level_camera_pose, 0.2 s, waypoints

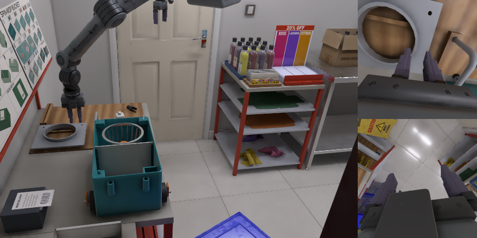R -104 407 2065, 0 100 0, 48 0 88, 94. L -442 697 1241, 0 100 0, 98 0 20, 28. Base. Camera 795, 2 48 88, 100 -4 0
R474602766500600500548500588094 L389674560500600500598500520028 B500500500

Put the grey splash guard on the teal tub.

L389675561500600500598500519028
